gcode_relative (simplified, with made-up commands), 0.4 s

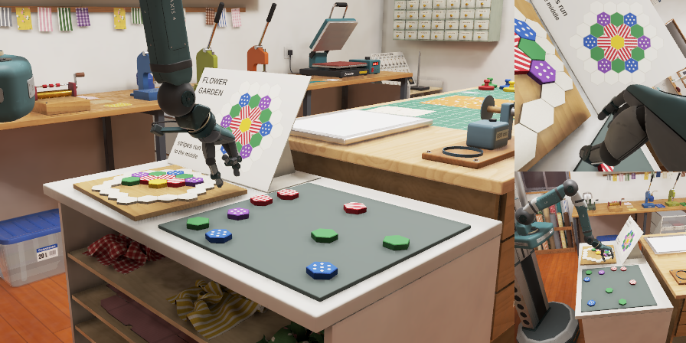R 547 220 61, 20 -8 -98, 81 58 12, 33, tips 15 14 124, 15 80 125, 6 43 74. Base. Camera 137 -961 399, 36 90 -25, 92 -38 -1

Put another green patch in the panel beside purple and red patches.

G91 G1 X54.0 Y-80.3 Z0.2 A-4.0 B-0.7 C-5.1 S33.2
